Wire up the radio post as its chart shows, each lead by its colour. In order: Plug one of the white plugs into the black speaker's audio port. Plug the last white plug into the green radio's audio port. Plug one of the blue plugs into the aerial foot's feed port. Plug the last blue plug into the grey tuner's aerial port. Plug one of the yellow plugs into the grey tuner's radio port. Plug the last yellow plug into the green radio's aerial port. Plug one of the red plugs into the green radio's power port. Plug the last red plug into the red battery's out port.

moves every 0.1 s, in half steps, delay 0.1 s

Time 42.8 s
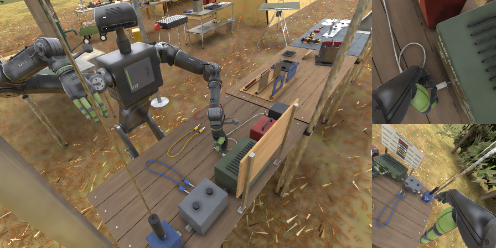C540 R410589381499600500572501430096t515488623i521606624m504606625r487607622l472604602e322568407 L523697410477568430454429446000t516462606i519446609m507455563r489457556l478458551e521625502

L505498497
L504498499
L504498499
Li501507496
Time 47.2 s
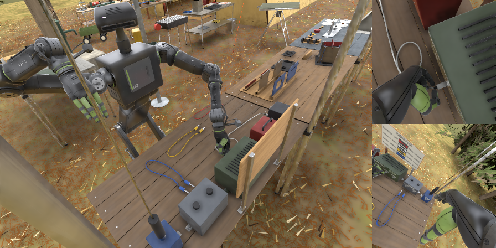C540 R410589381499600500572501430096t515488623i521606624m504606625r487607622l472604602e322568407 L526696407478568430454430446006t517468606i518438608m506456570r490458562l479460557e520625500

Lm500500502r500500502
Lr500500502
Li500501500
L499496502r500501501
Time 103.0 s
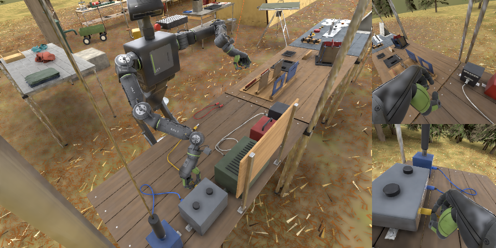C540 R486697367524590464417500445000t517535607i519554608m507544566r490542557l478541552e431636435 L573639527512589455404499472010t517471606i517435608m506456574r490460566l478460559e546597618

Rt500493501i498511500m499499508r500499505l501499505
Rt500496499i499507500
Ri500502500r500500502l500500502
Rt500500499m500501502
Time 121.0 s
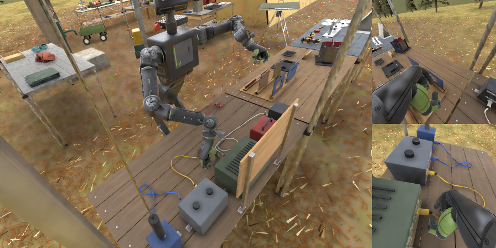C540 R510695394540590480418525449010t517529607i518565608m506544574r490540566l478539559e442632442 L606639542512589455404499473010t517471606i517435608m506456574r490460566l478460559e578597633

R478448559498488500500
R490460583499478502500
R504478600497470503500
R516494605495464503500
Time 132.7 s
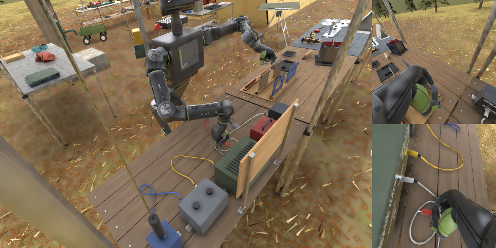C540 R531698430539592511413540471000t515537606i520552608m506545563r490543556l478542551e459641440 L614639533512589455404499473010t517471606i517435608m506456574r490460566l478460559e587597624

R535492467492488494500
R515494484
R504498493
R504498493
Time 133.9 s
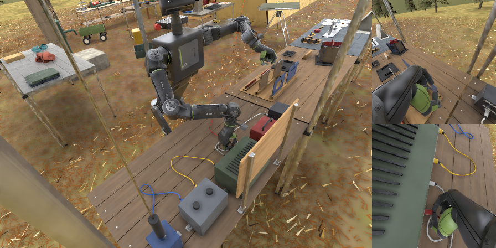C540 R539697423542590509417542463000t515537606i520552608m506545563r490543556l478542551e466638440 L614639533512588455404499473010t517471606i517435608m506456574r490460566l478460559e587597624

R506494492479512489500
R510494491472514486500
R512494491472514486500
R510496489483510490500
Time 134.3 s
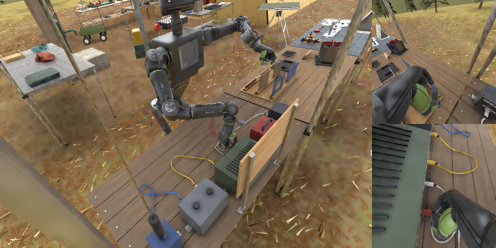C540 R541697422548587489417541463000t515537606i520553608m506545563r490543556l478542551e464641441 L614639533512588455404499473010t517471606i517435608m506456574r490460566l478460559e587597624

R507494486
hold
R507490486
R507490488
hold
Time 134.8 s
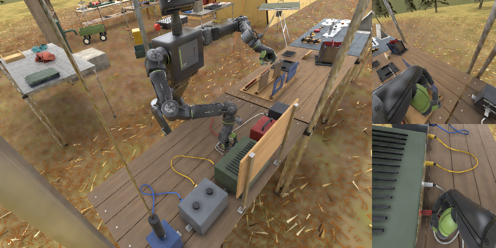C540 R541697421549586487417542463000t514538606i520553608m506545563r490543556l478542551e464641441 L614639533512588455404499473010t517471606i517435608m506456574r490460566l478460559e587597624

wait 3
R509490487
R511490487
R514492488
hold
hold
R511494485
hold
R508492484
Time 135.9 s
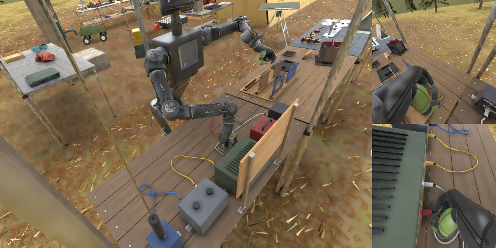C540 R541697421549586487417542463000t514538606i520553607m506545563r490543556l478542551e464641441 L614639534512588455404499473010t517471606i517435608m506456574r490460566l478460559e587597624

R511492485
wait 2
R513492485
hold
R515492486
R515494486
hold
R513494485
R512494483e507488496
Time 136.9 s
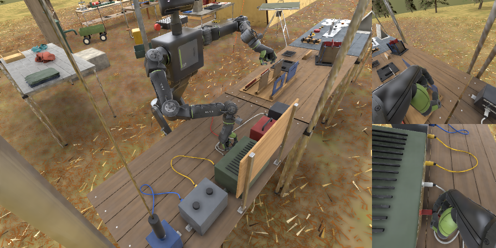C540 R541697421549586487417542463000t514538606i520554607m506545563r490543556l478542551e465641441 L614638534512588455404499473010t517471606i517435608m506456574r490460566l478460559e587597624

R510494483
hold
R513494485
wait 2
R515492484
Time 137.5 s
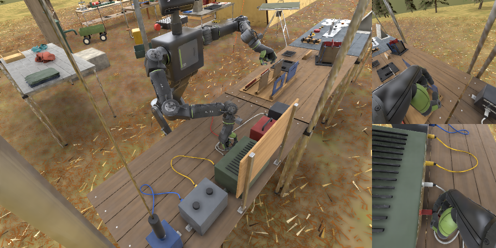C540 R541697421549586487417542463000t514538606i520554607m506545563r490543556l478542551e465640441 L614638534512588455404499473010t517471606i517435608m506456574r490460566l478460559e587597624

hold
R515494484
hold
R515496484
R514496482
R512496483
R512494481
hold
R514494482
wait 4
R515494484
R515496484
hold
R514496482
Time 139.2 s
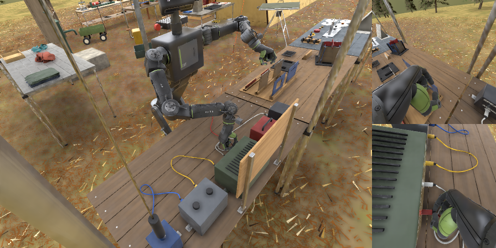C540 R541697421549586487417542463000t514538606i520554607m506545563r490543556l478542551e465640441 L614638534512588455404499473010t517471606i517435608m506456574r490460566l478460559e587597624

R512496481
hold
hold
R514496482
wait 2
R506496490
R499496496
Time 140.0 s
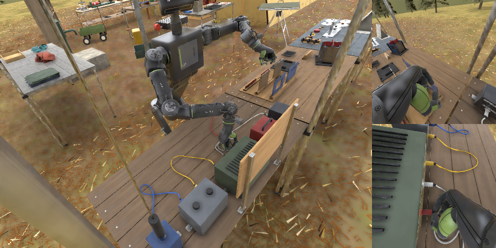C540 R541697421550586486417542463000t514538606i520553607m506545563r490543556l478542551e464641441 L614638534512588455404499473010t517471606i517435608m506456574r490460566l478460559e587597624

R500498498
R500498498
hold
hold
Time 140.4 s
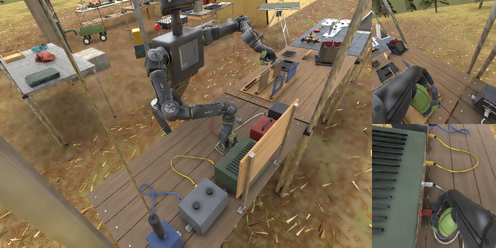C540 R541697421550586486417542463000t514538606i520553607m506545563r490543556l478542551e463641441 L614639533512589455404499473010t517471606i517435608m506456574r490460566l478460559e587597624

R500496498
R498496500
R496496501
hold
R497498503
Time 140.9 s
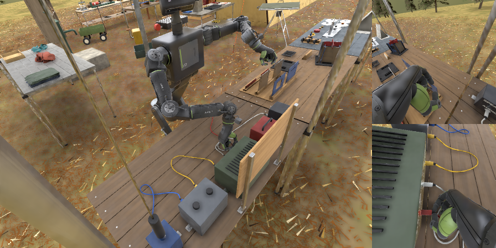C540 R541697422550586486417542463000t514537606i520552608m506545563r490543556l478542551e463641441 L614639533512589455404499473010t517471606i517435608m506456574r490460566l478460559e587597624

Rt504511494i501490494
Rt504507497i501493497
Rt504508496i501492496
Rt504509495i500492495
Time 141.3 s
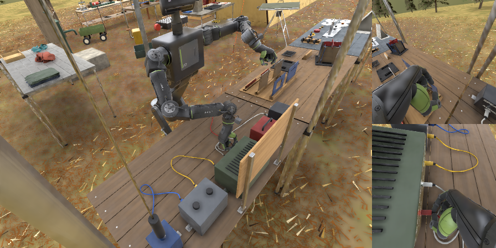C540 R540697422550586486417542463000t515537607i521552608m506545563r490543556l478542551e463641441 L614639533512589455404499473010t517471606i517435608m506456574r490460566l478460559e587597624

R498496499t502506496i498495496m500500502r500499502l500499501
Rt501499499i495504498m500499506r500499504l501498505
Rt501493500i496511500m500497509r500497507l501498508
Rt502492500i497512500m500499508r500498507
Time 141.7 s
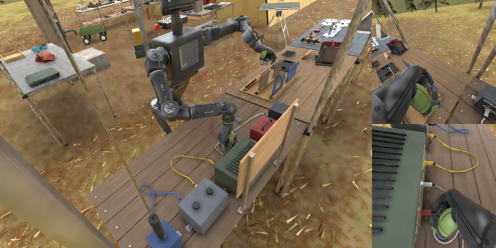C540 R540697422550586486417542463000t516536607i520555607m506544567r490542559l478540554e463641441 L614639533512589455404499473010t517471606i517435608m506456574r490460566l478460559e587597624

Rt501493501m500500506r500499505
Rt501497500i499503500m500501503l500500502
Rt500500499r500500502
Rt500501499i500499500
Rt500501500
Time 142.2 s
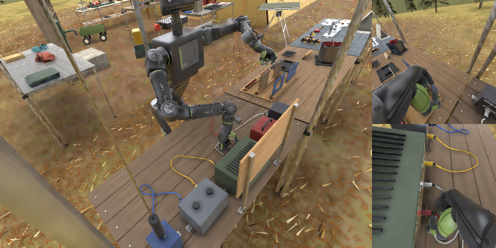C540 R540697422550586486417542463010t518529606i517565608m506543574r490540566l478539560e463641441 L614639533512589455404499473010t517471606i517435608m506456574r490460566l478460559e587597624

R496496501
R491486506
R485474514
R474458527498496500500
R466446539499490502500
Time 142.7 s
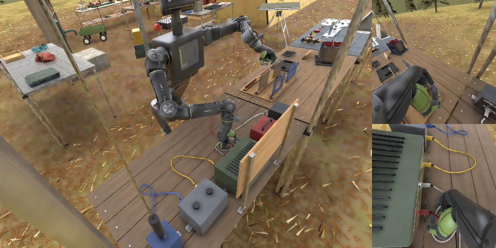C540 R539694423550585486417542463010t518529606i518565608m506543574r490540566l478539560e461641440 L614639533512589455404499473010t517471606i517435608m506456574r490460566l478460559e587597624

R468452555497476503500
R477468565495462503500e479490489
R484486570493452506500e485492491
R493496570491446506500e490496494
